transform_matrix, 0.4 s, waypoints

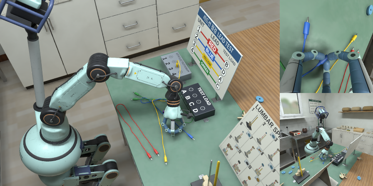R 495 -301 17, -22 -47 -85, -97 -1 26, 9, tips 0 -13 132, 10 6 132, -11 7 132. Base. Camera 178 -1123 1322, 15 65 -74, 94 -32 -10
matrix: 0.127 -0.967 -0.223 0.495 -0.883 -0.008 -0.470 -0.301 0.452 0.256 -0.854 0.017; gripper: 0.009; thumb: 0.000 -0.013 0.132; index: 0.010 0.006 0.132; middle: -0.011 0.007 0.132
base: 0.000 0.000 0.000

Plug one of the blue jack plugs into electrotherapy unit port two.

matrix: 0.128 -0.966 -0.224 0.494 -0.882 -0.008 -0.470 -0.300 0.453 0.257 -0.854 0.032; gripper: 0.000; thumb: 0.000 -0.003 0.124; index: -0.004 -0.002 0.120; middle: 0.004 -0.002 0.119
